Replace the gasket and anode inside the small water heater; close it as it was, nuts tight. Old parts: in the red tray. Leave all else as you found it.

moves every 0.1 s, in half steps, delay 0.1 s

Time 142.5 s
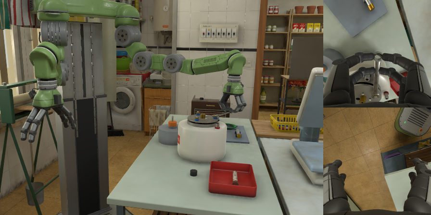C511 R404568486499600499549501587126t519414639i518586640m482586639r482414639e383527558 L580574595497600497575500434013t518516630i518487630m482489630r482512630e511519631

L468498523500472500500
L460498524500464500500
L451498527500456502500
L446498524500454502500
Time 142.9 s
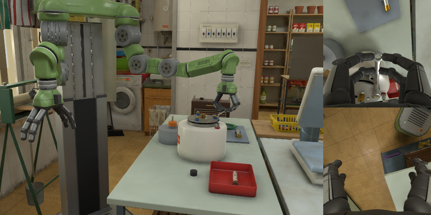C511 R404568486499600499549501587126t519414639i518586640m482586639r482414639e383527558 L573574600498600497588500452013t518516630i518487630m482489630r482512630e506524634

L446498520500456500500
L445498514500456500500
L449498509500458502500
L460498506500468502500
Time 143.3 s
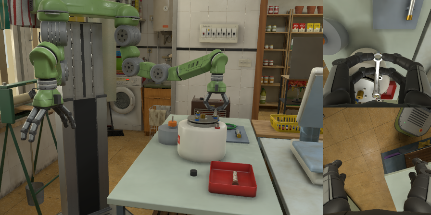C511 R404568486499600499549501587126t519414639i518586640m482586639r482414639e384527558 L561574604500600496599500489013t518516630i518487630m482489631r482512630e494533639

L472498505500480502500
L490498505500496502500
L505500510500508502500
L504498520
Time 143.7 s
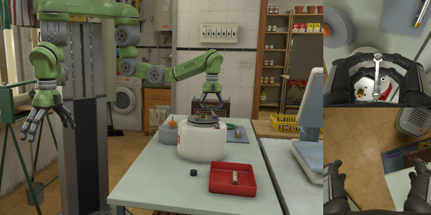C511 R404568486499600499549501587126t519414639i518586640m482586639r482414639e384527558 L558574604499600496600501495013t518516630i518487630m482489631r482512630e492533639

L497492528500504500500
L493480529
L494470521
L497478510
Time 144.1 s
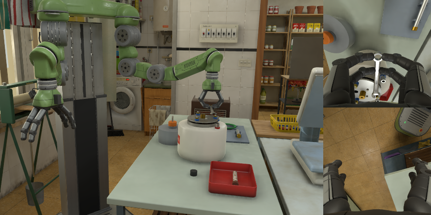C511 R404568486499600499549501587126t519414639i518586640m482586639r482414639e384527558 L558571610499600496600500494013t518516630i518487630m482489631r482512630e491532642

L498492504
hold
hold
hold
